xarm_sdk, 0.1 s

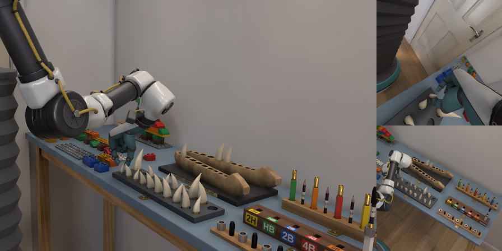R 434 -190 849, 10 6 -99, -2 100 6, 7, tips 15 31 124, 16 63 125, 6 43 74, -10 40 66, -22 39 59. Base. Camera -510 -860 1195, 88 43 -20, 45 -89 4
arm.set_servo_cartesian([434.5, -190.3, 849.2, 176.8, 5.9, -179.4])
arm.set_gripper_position(60)
arm.move_thumb(14.6, 31.3, 124.4)
arm.move_index(15.6, 62.9, 125.5)
arm.move_middle(6.5, 43.3, 73.8)
arm.move_ring(-9.7, 40.2, 65.6)
arm.move_little(-21.7, 39.3, 59.2)
base.move(0.0, 0.0, 0.0)

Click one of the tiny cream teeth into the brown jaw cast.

arm.set_servo_cartesian([434.1, -190.7, 837.7, 176.7, 5.8, -179.7])
arm.set_gripper_position(0)
arm.move_thumb(14.6, 36.2, 124.4)
arm.move_index(15.6, 57.9, 125.5)
arm.move_middle(6.4, 43.4, 73.9)
arm.move_ring(-9.7, 40.2, 65.8)
arm.move_little(-21.7, 39.8, 58.4)
base.move(0.1, 0.0, 0.0)
